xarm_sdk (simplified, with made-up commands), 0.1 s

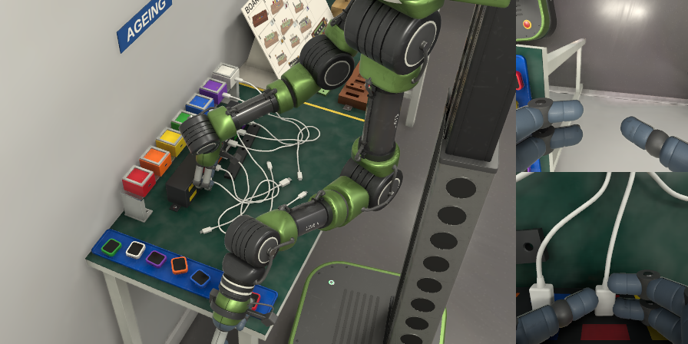R 484 75 32, 6 3 -100, 3 100 3, 9, tips 0 -12 129, 12 13 130, -12 15 131. L 270 561 158, 8 -1 -100, 16 99 0, 29, tips 0 24 130, 12 -23 130, -12 -23 131. Base. Camera 37 1174 1292, 19 -67 -72, -96 -27 0
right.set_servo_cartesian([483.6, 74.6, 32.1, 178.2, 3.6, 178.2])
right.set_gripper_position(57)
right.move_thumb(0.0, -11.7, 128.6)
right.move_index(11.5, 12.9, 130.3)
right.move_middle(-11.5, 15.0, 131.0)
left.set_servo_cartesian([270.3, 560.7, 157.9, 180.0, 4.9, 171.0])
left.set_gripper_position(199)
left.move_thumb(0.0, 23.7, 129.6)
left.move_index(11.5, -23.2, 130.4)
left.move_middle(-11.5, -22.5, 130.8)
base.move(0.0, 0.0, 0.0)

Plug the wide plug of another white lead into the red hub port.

right.set_servo_cartesian([482.5, 74.9, 33.4, 178.1, 3.9, 177.7])
right.set_gripper_position(0)
right.move_thumb(0.0, -8.7, 126.6)
right.move_index(11.5, 9.9, 129.3)
right.move_middle(-11.5, 11.0, 129.0)
left.set_servo_cartesian([273.2, 560.3, 157.3, 180.0, 4.8, 171.0])
left.move_thumb(0.0, 23.8, 129.2)
left.move_index(11.5, -22.4, 130.4)
left.move_middle(-11.5, -22.9, 130.4)
base.move(0.6, -0.1, 0.0)
